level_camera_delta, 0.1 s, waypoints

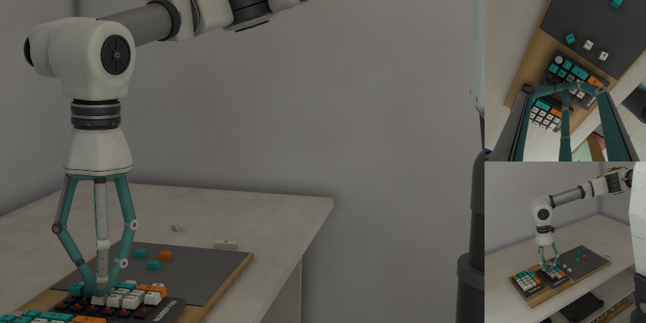R -178 344 920, -1 100 0, 97 1 -24, 0, tips 0 -5 200, 7 4 200, -6 4 200. Base. Camera 399, 0 20 98, 100 -1 0

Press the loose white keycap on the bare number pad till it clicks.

R500518502502500499513t500515494i481489492m518489492 B500499500
